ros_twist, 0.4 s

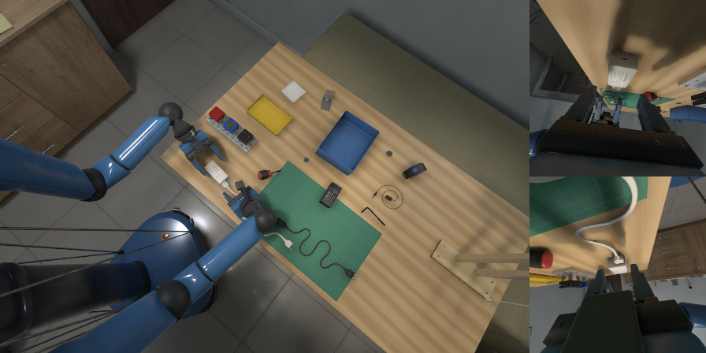R 494 84 61, -20 70 -69, -96 -29 -3, 46. L 462 204 73, 24 -69 -68, 94 33 0, 72. Base. Camera 464 -161 1014, 16 25 -96, 91 -42 4

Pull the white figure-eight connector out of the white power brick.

right_twist: {linear: {x: -0.017, y: 0.057, z: -0.016}, angular: {x: 0.09, y: 0.11, z: 0.10}}
right_gripper: {position: 0.046}
left_twist: {linear: {x: 0.000, y: 0.000, z: -0.001}, angular: {x: 0.00, y: 0.00, z: 0.01}}
left_gripper: {position: 0.072}
cmd_vel: {linear: {x: 0.000, y: 0.000}, angular: {z: 0.000}}
